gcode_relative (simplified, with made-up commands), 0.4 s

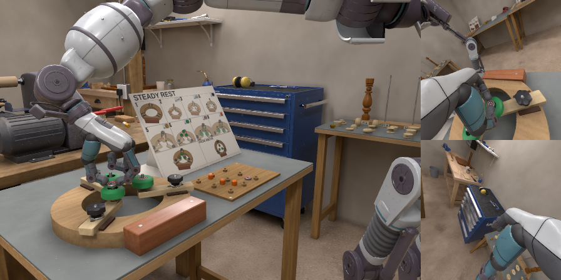R 599 53 573, 0 0 -100, 100 0 0, 119, tips 21 -14 152, 30 130 154, 6 130 155. L -166 849 91, 1 0 -100, -1 100 0, 6, tips 24 -38 133, 27 -74 135, 9 -55 81. Base. Camera -887 663 373, 97 -5 -24, -5 -100 0

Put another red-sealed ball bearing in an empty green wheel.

T2 G91 G1 X0.2 Y0.0 Z-4.8 A0.0 B0.0 C0.0 S0.0
